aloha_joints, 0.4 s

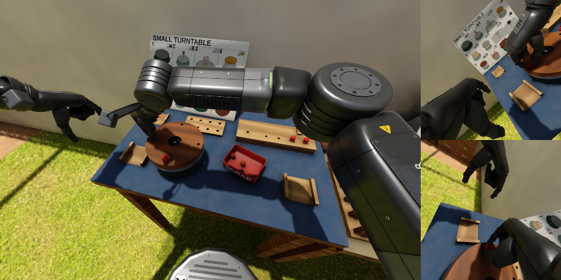R joints 109 -7 -92 79 78 -58 38, 463 235 115, 0 0 -100, 58 82 0, 3, tips 15 34 123, 16 58 125, 6 45 62, -10 42 56, -22 41 51. L joints 108 90 -81 115 92 -69 9, 442 398 152, 0 0 -100, -96 30 0, 56, tips 15 2 124, 15 -95 125, 6 -44 74, -10 -40 66, -21 -39 60. Torso joints 186. Base. Head 6 40. Camera 156 12 464, 65 7 -76, 10 -100 -1
[1.877, 1.565, -1.410, 2.006, 1.600, -1.210, 0.162, 0.59, 0.015, 0.002, 0.124, 0.015, -0.095, 0.125, 0.006, -0.044, 0.074, -0.010, -0.040, 0.066, -0.021, -0.039, 0.060, 1.908, -0.123, -1.605, 1.387, 1.370, -1.006, 0.663, 0.03, 0.015, 0.034, 0.123, 0.016, 0.058, 0.125, 0.006, 0.045, 0.062, -0.010, 0.042, 0.056, -0.022, 0.041, 0.051, 0.186, 0.000, 0.000, 0.000, 0.099, 0.702]

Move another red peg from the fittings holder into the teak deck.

[1.876, 1.565, -1.411, 2.006, 1.600, -1.209, 0.162, 0.59, 0.015, 0.002, 0.124, 0.015, -0.095, 0.125, 0.006, -0.044, 0.074, -0.010, -0.040, 0.066, -0.022, -0.039, 0.059, 1.909, -0.123, -1.603, 1.385, 1.372, -1.008, 0.661, 0.03, 0.015, 0.033, 0.124, 0.016, 0.060, 0.125, 0.006, 0.045, 0.062, -0.011, 0.042, 0.056, -0.021, 0.041, 0.051, 0.186, 0.000, 0.000, 0.000, 0.100, 0.701]
